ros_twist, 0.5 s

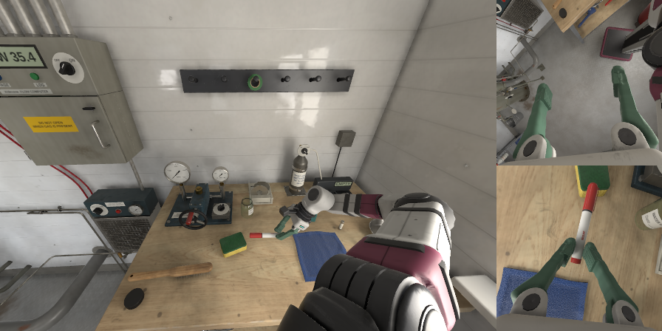R 296 -453 974, 40 38 -84, 69 -72 0, 14. L 259 300 1400, 24 -27 -93, -91 -41 -11, 100. Head -48 31. Camera 110 -67 1522, 57 -64 -51, -74 -67 0

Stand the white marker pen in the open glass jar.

right_twist: {linear: {x: 0.006, y: -0.003, z: 0.013}, angular: {x: -0.01, y: -0.01, z: 0.02}}
right_gripper: {position: 0.006}
left_twist: {linear: {x: 0.000, y: 0.000, z: 0.000}, angular: {x: 0.00, y: 0.00, z: 0.00}}
left_gripper: {position: 0.100}
head: {pan: 0.00, tilt: 0.00}
